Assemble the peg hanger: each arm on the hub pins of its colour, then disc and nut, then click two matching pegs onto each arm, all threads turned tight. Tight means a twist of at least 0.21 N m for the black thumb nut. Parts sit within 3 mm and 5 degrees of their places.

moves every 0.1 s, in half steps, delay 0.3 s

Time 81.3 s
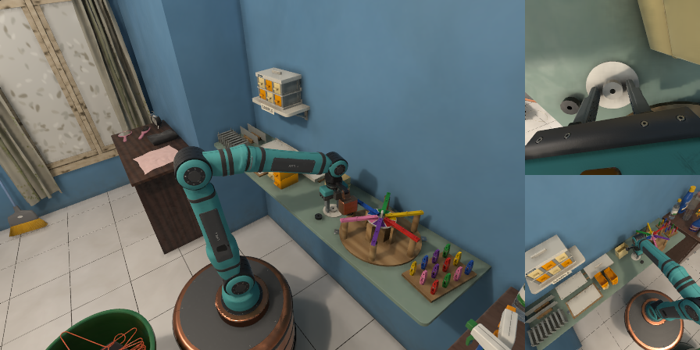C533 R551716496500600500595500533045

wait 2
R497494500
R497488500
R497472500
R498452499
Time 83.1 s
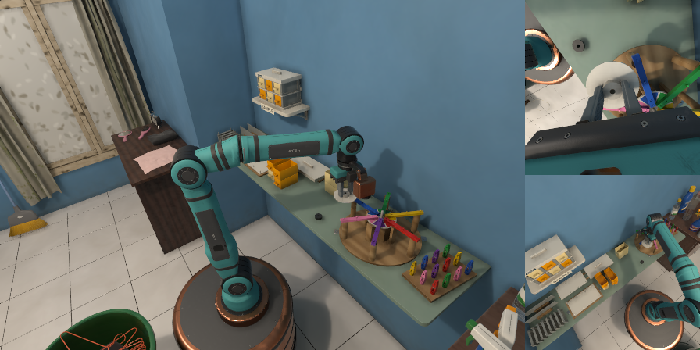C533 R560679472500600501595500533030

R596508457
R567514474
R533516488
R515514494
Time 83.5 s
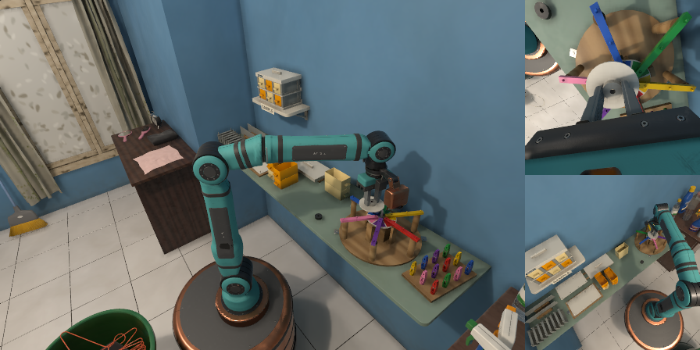C533 R581679457500600500594500533030

hold
hold
hold
hold
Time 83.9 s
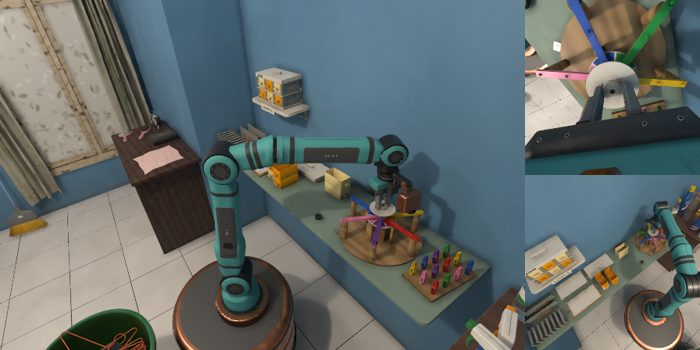C533 R587682455500600500595500533030

R499502502
R499508502
R499518502
R497524500
R497530500
R497530500
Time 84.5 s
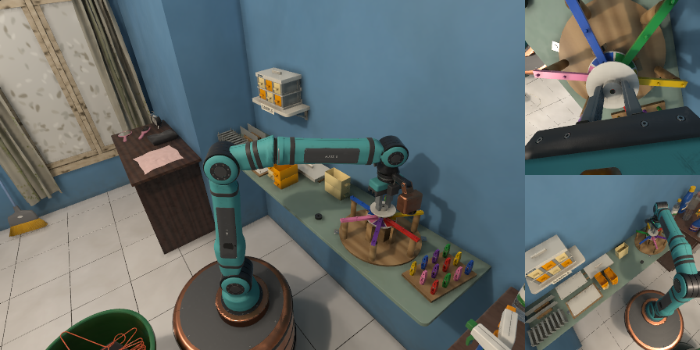C533 R587682455500600500595500533030

R498524499
R498516499
R498506499
hold
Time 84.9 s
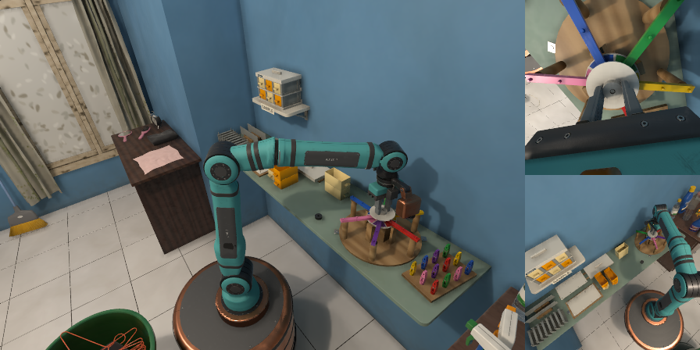C533 R587688455500600500595500533030

hold
R497500500500500500511
hold
hold
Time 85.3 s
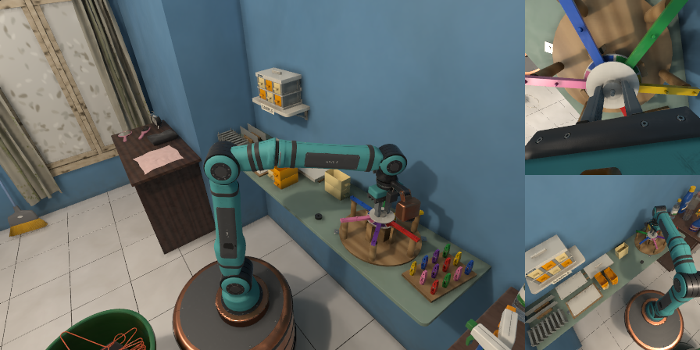C533 R587690455500600500595500533030

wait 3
R498492499
R498484499
R497468500
R492452501500492500500
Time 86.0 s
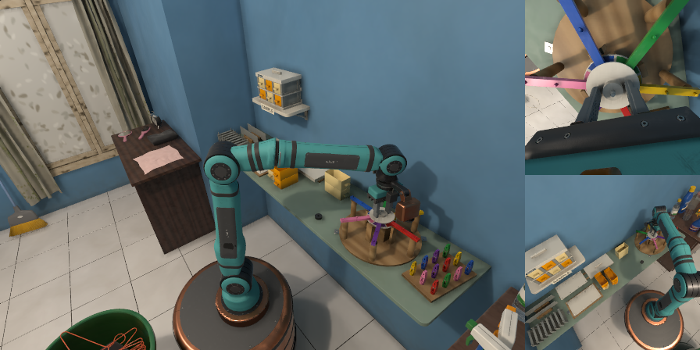C533 R587690455500600500595500533041

R469434503500464500500
R444424506500432500500
R419444512500408500500
R408478513500398500500
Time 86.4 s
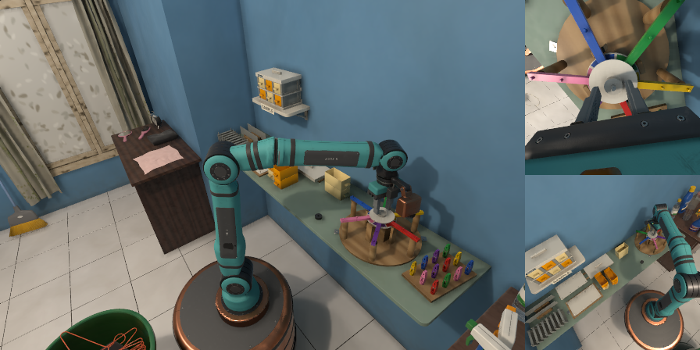C533 R587685455500600500594500535041

R407508517500396500500
R414516521500396500500
R420518526500396500500
R425518527500396500500
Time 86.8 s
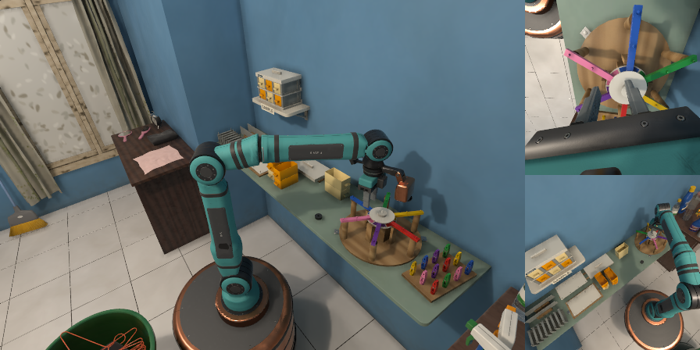C533 R573677457500600500562500578041

R429520530500394500500
R430518533502394501500
R433520536502396501500
R434520537502396501500
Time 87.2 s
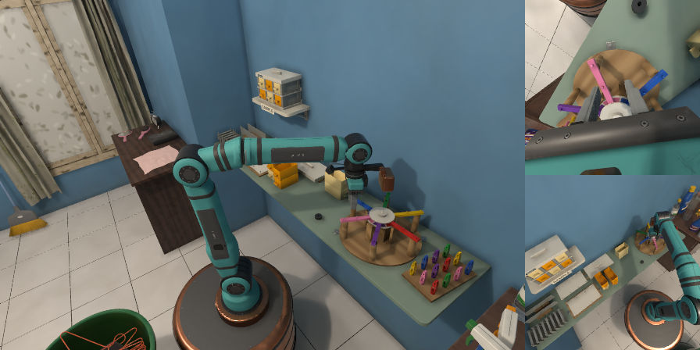C533 R560680461500600499503501600041

R437520540500396500500
R439520544500396500500
R440520549502396501500
R443524555502396501500
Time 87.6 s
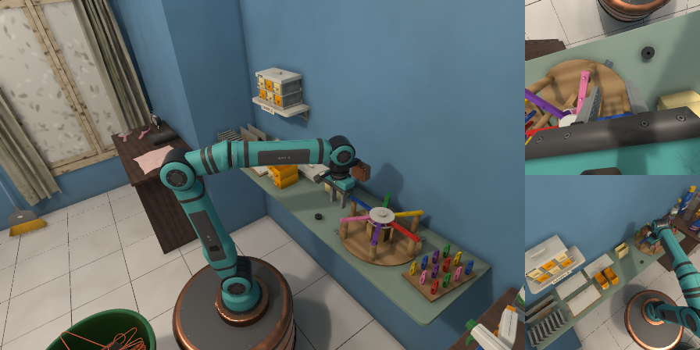C533 R548684467500600499443500582041

R454532561502394501500
R463546562502396501500
R475570554502396501500
R482590539502400501500
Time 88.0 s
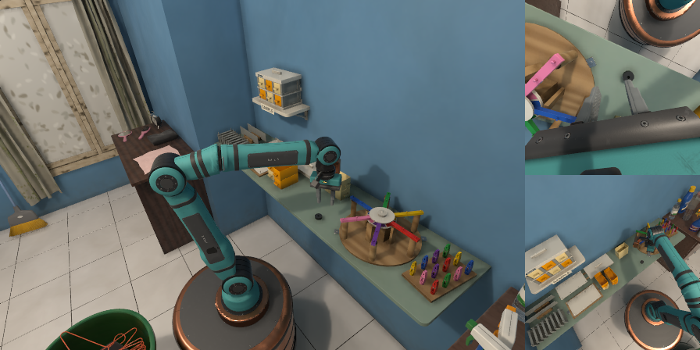C533 R538688476500600499405500531041

R490594522502420501500
R494580511500446500500
R497556503500474500500
R499534502
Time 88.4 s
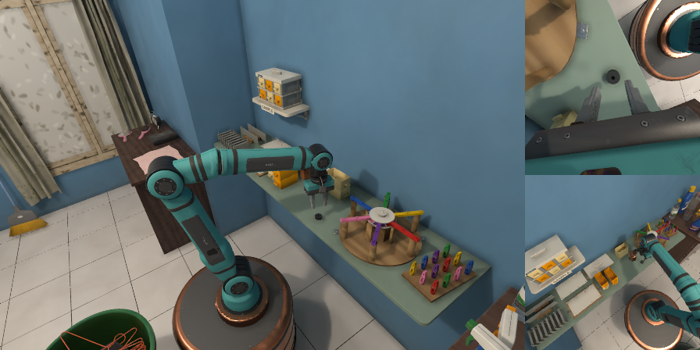C533 R534701485500600500405500469041

hold
R497504500
hold
hold
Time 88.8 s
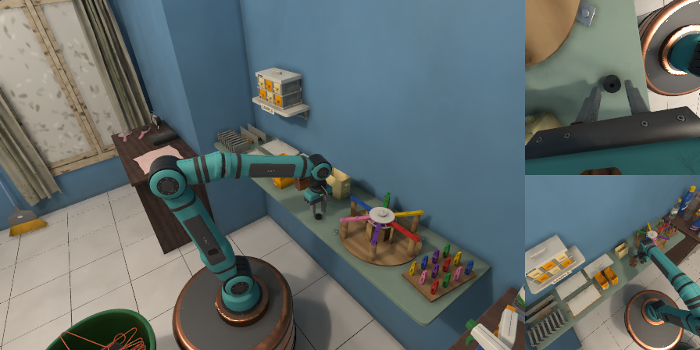C533 R534711486500600499412499453041

hold
R500504500501498498500
R501508498
R501518498
R498522499
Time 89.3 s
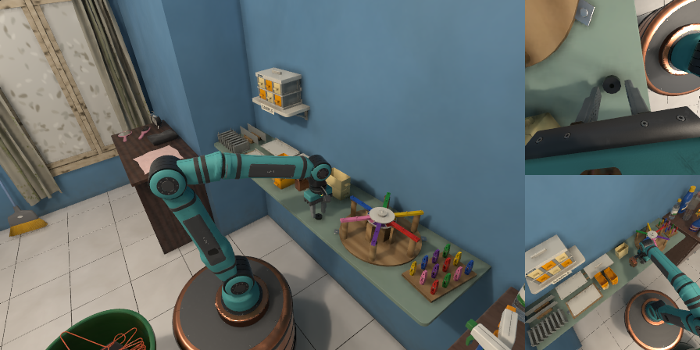C533 R533712486500600500411500454041

R498520499
R498514499
hold
hold
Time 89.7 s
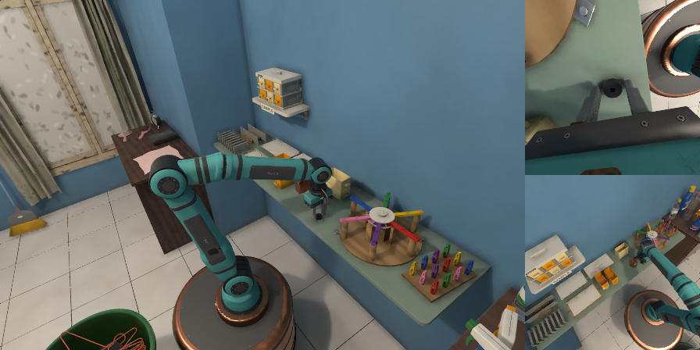C533 R534715486500600500412500453041

hold
R499498502500500500460
hold
hold
hold
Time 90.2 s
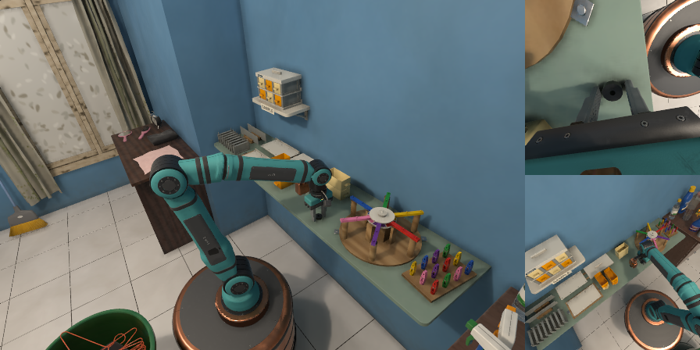C533 R534717485500600500412500453041

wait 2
R497494500
R497486500
R498472499500498500500
R503454497500496500500
R521420486500486500500
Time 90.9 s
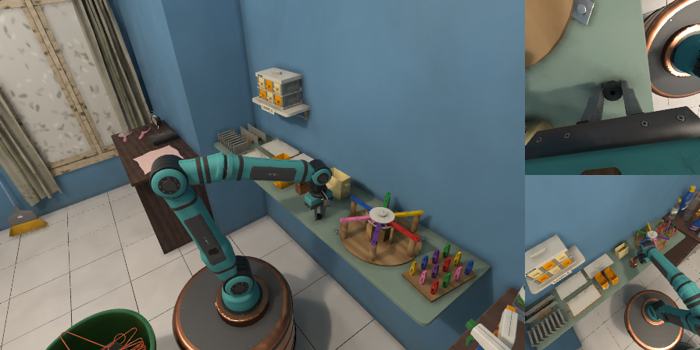C533 R534716486500600500412500453030

R543392475500474500500
R572386458500460500500
R595398445500452500500
R615420433497444500500
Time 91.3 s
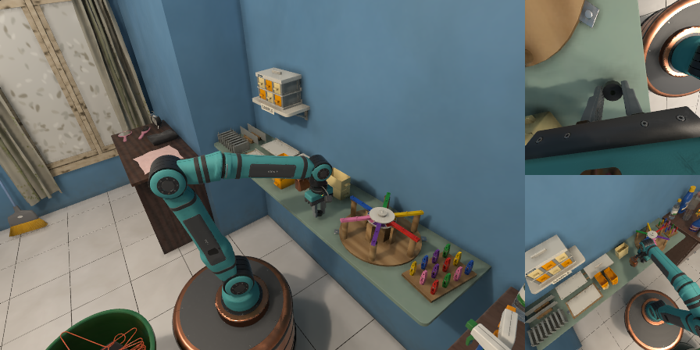C533 R535709485500600500413500450030

R624436428497442500500
R629452422497440500500
R629460422498444499500
R628468423498450499500
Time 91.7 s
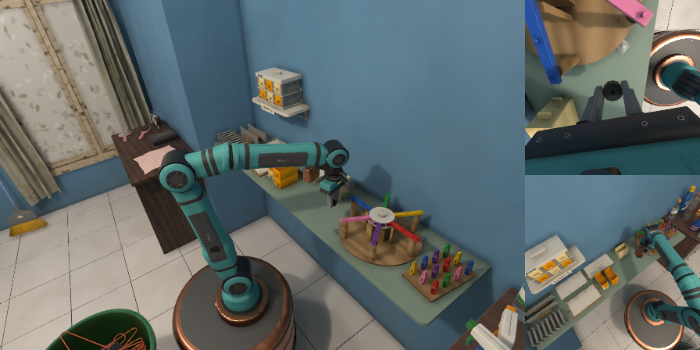C533 R550691477500600501430501429030

R622474428498458499500
R596484444498472499500
R568494460498484499500
R536502478
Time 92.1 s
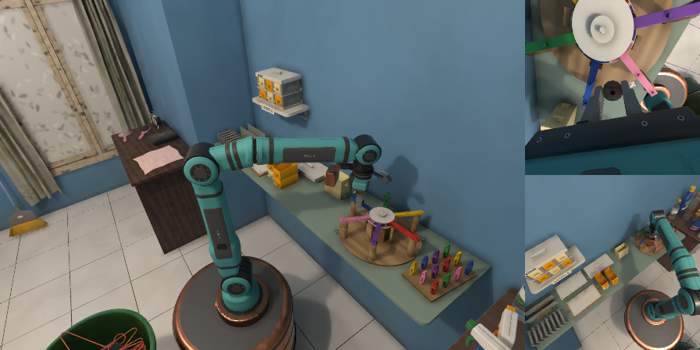C533 R572683463499600500458500409030

R518506487
hold
hold
hold
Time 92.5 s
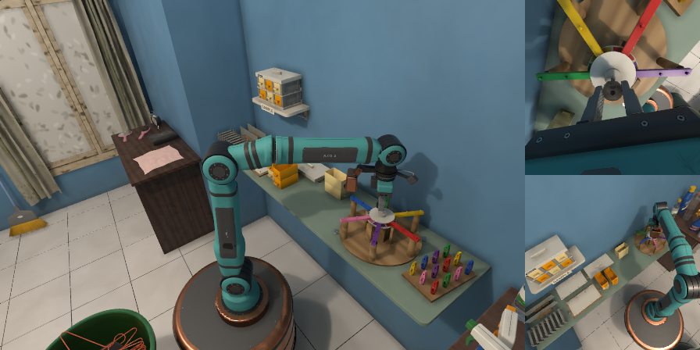C533 R586682455500600500470500405030

R500502500
R500506500
R498512499
R498516499
R498514499
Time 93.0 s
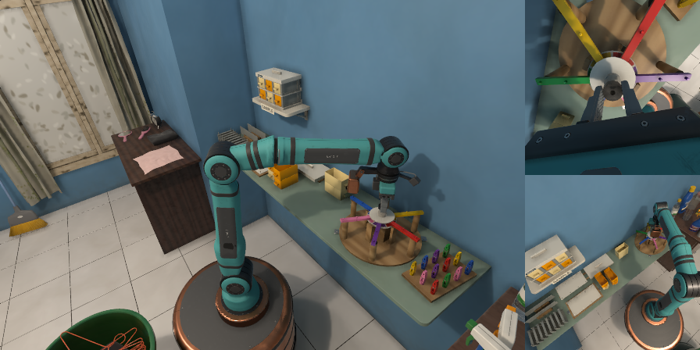C533 R588683454500600500470500405030

R498510499
R497504500
hold
hold
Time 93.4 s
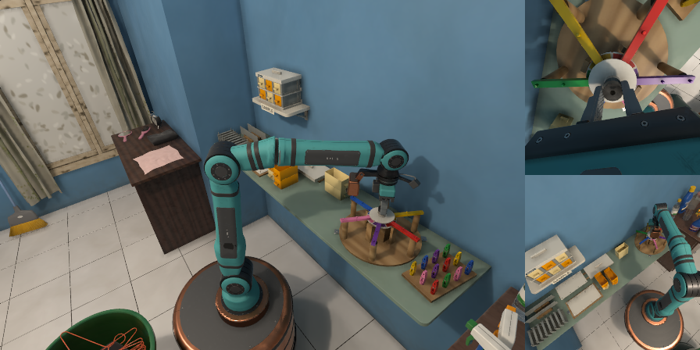C533 R588686454500600500470500405030

R497502500500524500500
R497502500500552500500
R499502502500590500500
R499502502500614500500
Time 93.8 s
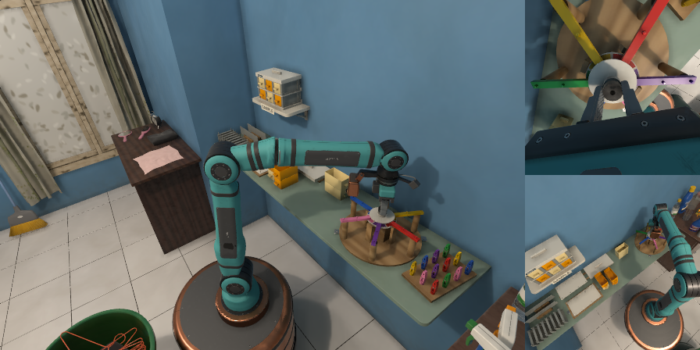C533 R588686454500600500470500405030

R499502502500630500500
R499502502500634500500
R499502502500634500500
R499502502501634498500
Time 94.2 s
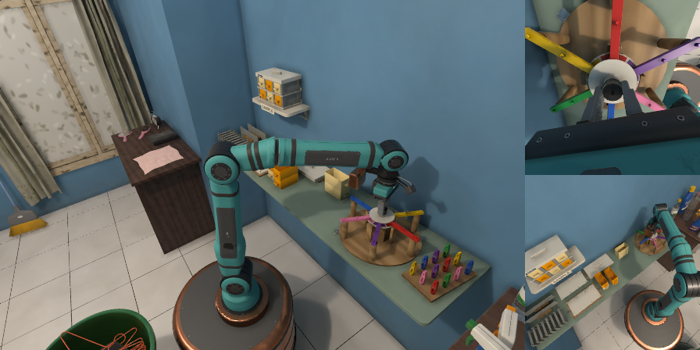C533 R588686454500600500425500434030

R499502502501634498500
R500502500501636498500
R502502501500636500500
R502502501498636499500
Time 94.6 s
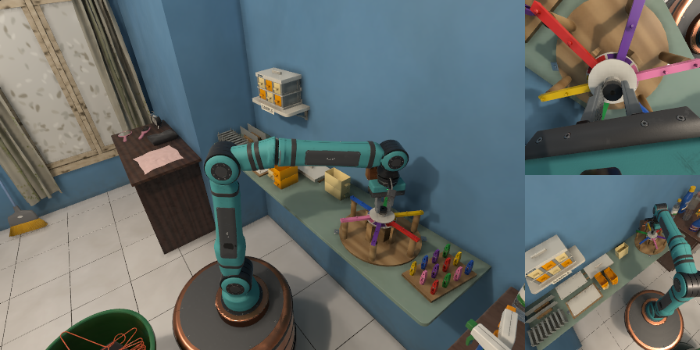C533 R587686454499600500400499508030

R502502501498636499500
R500502500500636497500
R500502500500634497500
R500502500500634500500
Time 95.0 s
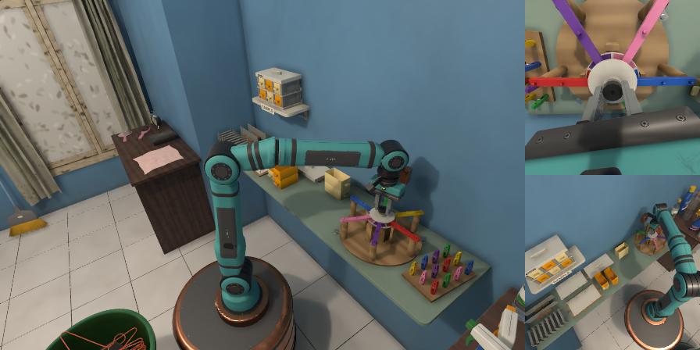C533 R587686454499600500438500579030

R500502500500634500500
R500502500500636500500
R500502500500636500500
R500502500500636500500
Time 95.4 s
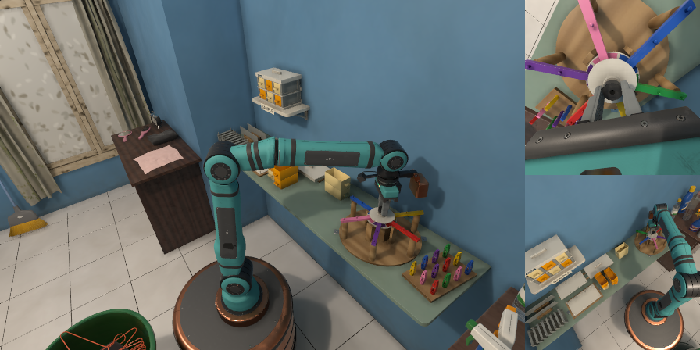C533 R588686454500600500515500599029

R500502500500636500500
R500502500500636500500
R500502500500634500500
R500502500500634500500
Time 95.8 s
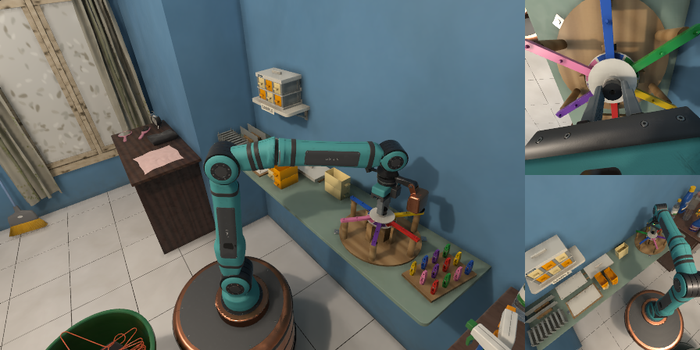C533 R588686454500600500582500557029

R500502500500634500500
R500500500500636500500
R500500500500636500500
R500500500500632500500
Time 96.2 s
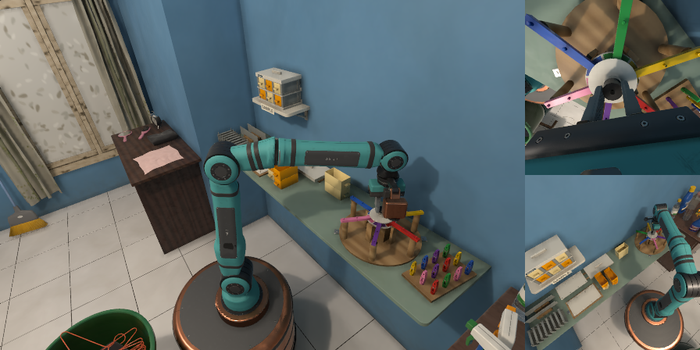C533 R587686454500600500598500479029

R500500500500614500500
R500500500500592500500
R500500500500556500500
hold
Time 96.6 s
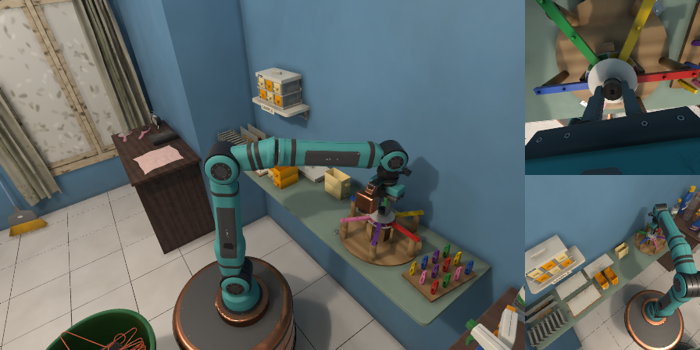C533 R587686454500600500552500415029

hold
hold
R500500500501502498510
R500500500501502498509
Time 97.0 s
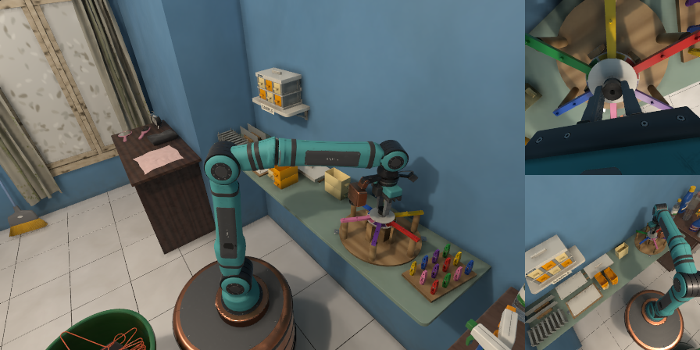C533 R587686454499600500523500403029

hold
hold
R497498500500496500500
R498498499500474500500
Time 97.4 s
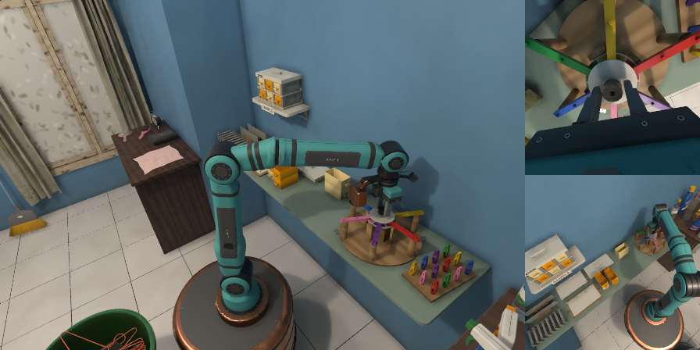C533 R588686454500600500522500402038

R498498499500448500500
R498496499500412500500
R497498500498388499500
R497498500498372499500
R497498500500368500500
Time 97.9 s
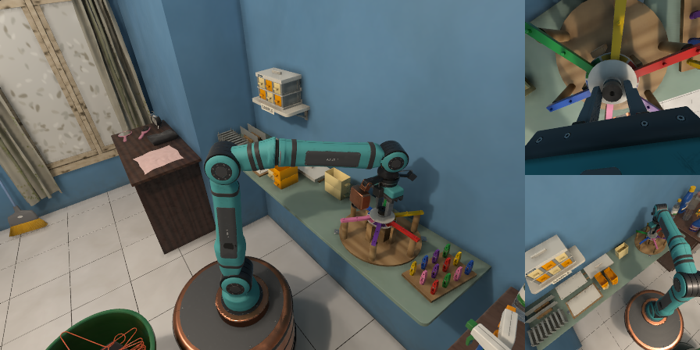C533 R588686454500600500540501408038

R497496500500366500500
R498498499500366500500
R497498500501366498500
R497498500501366498500
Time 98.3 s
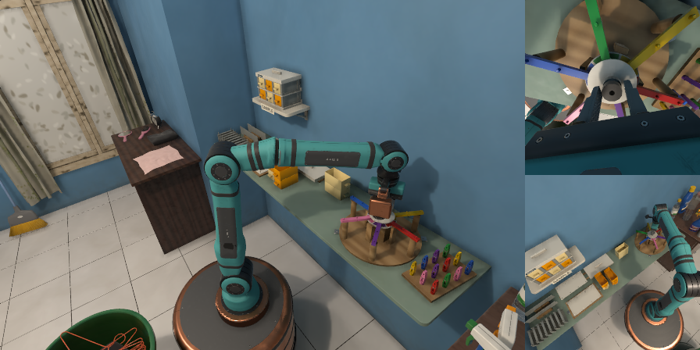C533 R588686454499600500592501461038

R497498500501366498500
R498496499500366500500
R498498499500366500500
R500498500500366500500
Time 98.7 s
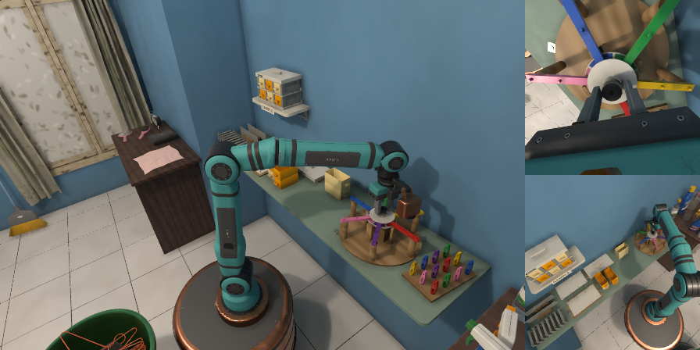C533 R588686454500600500591500541038

R497498500501366498500
R497496500501368498500
R497496500501368498500
R498498499500366500500
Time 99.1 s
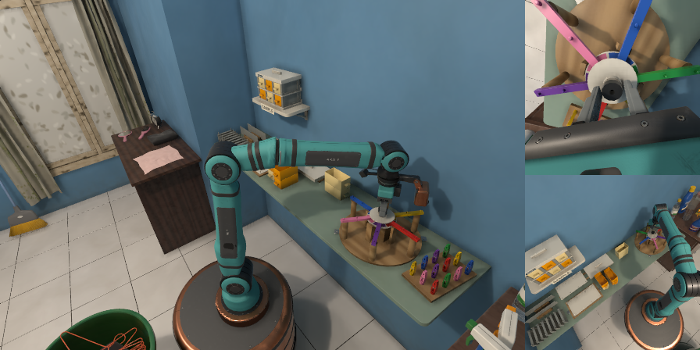C533 R588687454499600500532500595038

R498498499500366500500
R498498499500366500500
R497498500500366500500
R497498500502366501500
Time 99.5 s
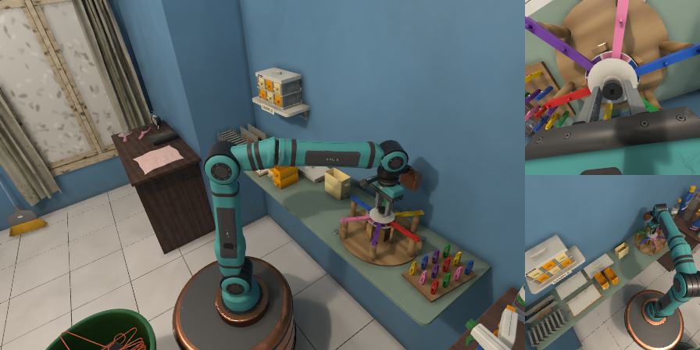C533 R588686454500600500453500588038

R497498500502366501500
R498498499502368501500
R498498499500368500500
R498498499500366500500
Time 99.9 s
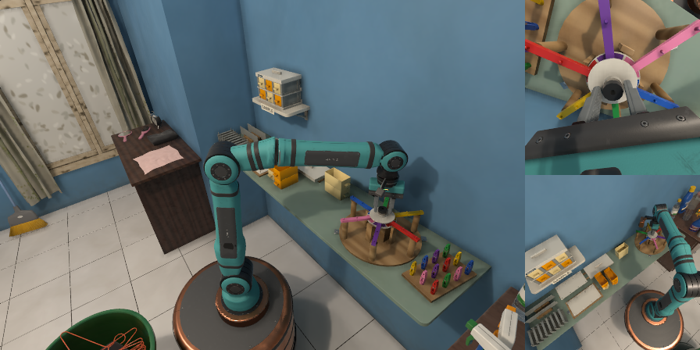C533 R588686454500600500403500526038

R499496502500366500500
R499496502500370500500
R497498500500388500500
R497498500500410500500
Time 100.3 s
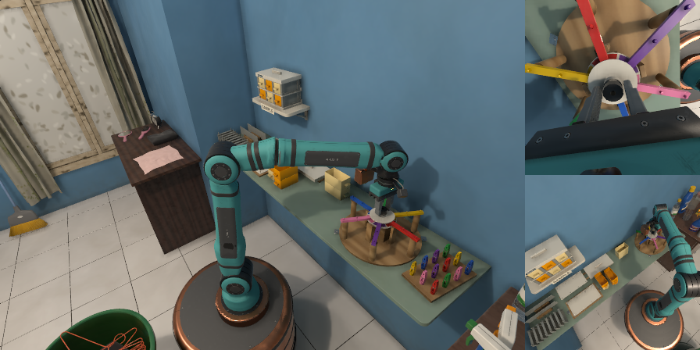C533 R588687454500600500415500448038

R497498500500446500500
R499496502500474500500
hold
R498496499
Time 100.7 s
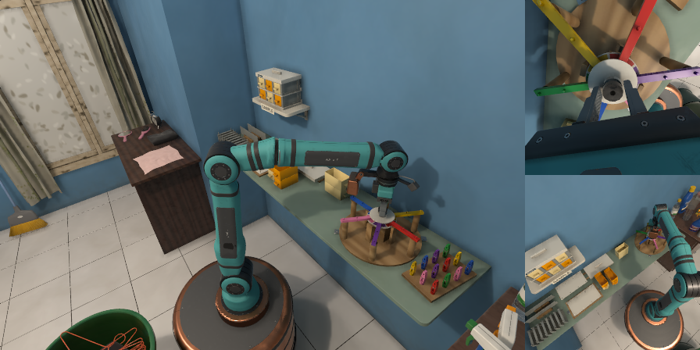C533 R588686454500600500465500407038

hold
R498496499500502500462
hold
R497498500
hold
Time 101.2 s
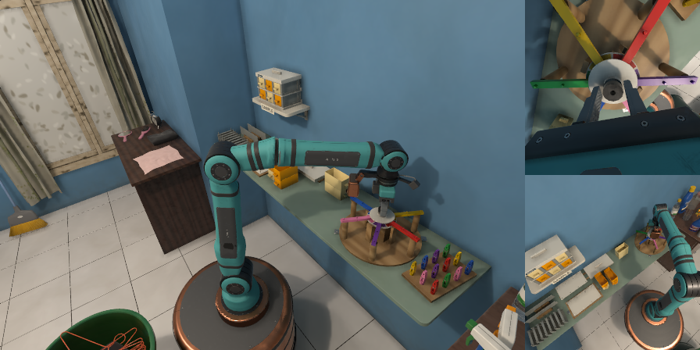C533 R588686454500600500471500404038

R497500500500508500500
R497502500500522500500
R497502500500542500500
R499502502500558500500
R499502502500578500500
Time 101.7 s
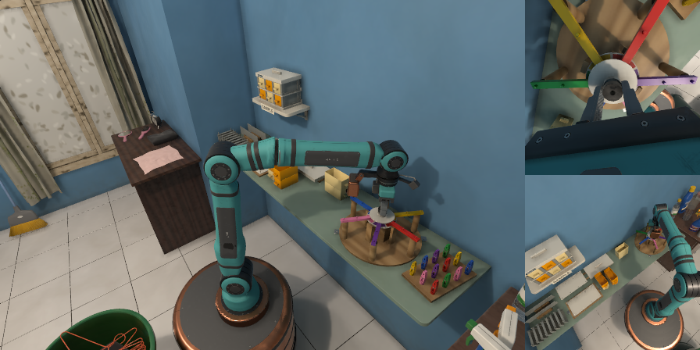C533 R588686454500600500469500405030

R499502502500600500500
R499502502500620500500
R499502502500628500500
R499502502500632500500
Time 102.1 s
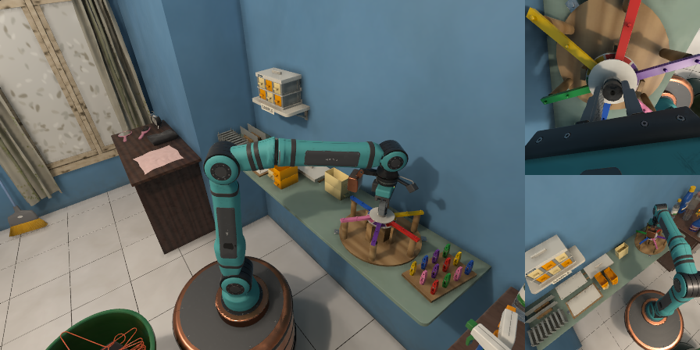C533 R588686454500600500441500419030

R499502502501632498500
R499502502501632498500
R500502503501632498500
R502502501501632498500
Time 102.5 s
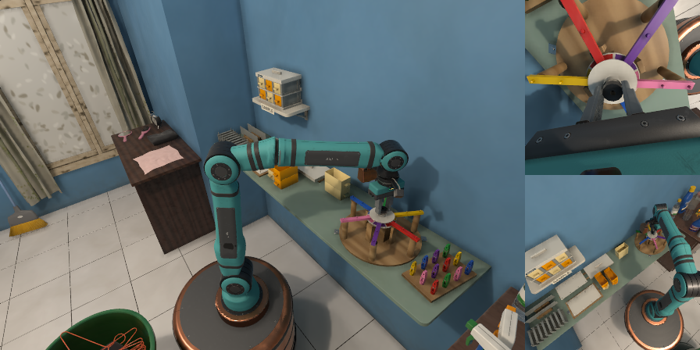C533 R588686454499600499402499480030

R502502501501632498500
R502502501500632497500
R502502501500632497500
R502502501500632497500
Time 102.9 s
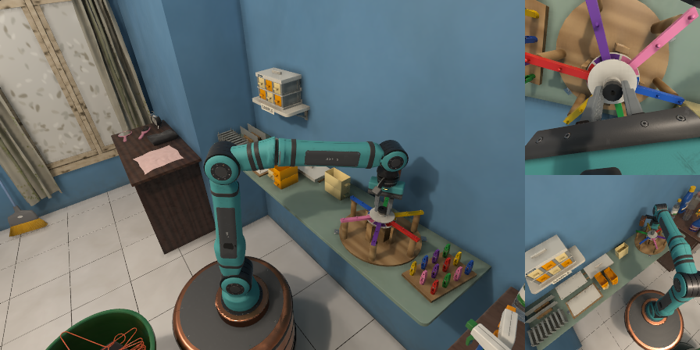C533 R587686454499600500417499556030

R502502501501632498500
R502502501501632498500
R502502501501632498500
R502502501500632500500
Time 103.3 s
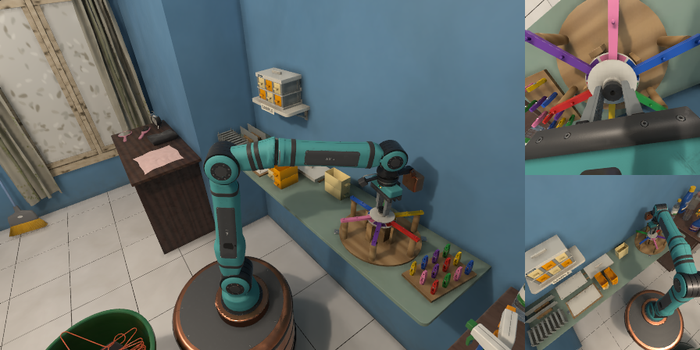C533 R587686454500600500482500598030

R500502500500632500500
R501502498500632500500
R501502498500632500500
R501502498500632500500
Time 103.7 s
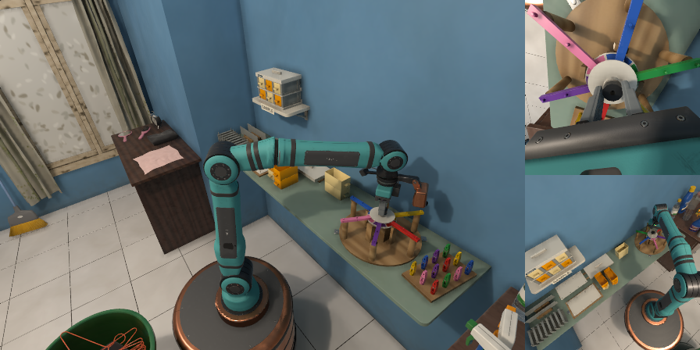C533 R587686454500600500558500581030

R500502500498630499500
R500502500498630499500
R500502500500632500500
R498500499501632498500
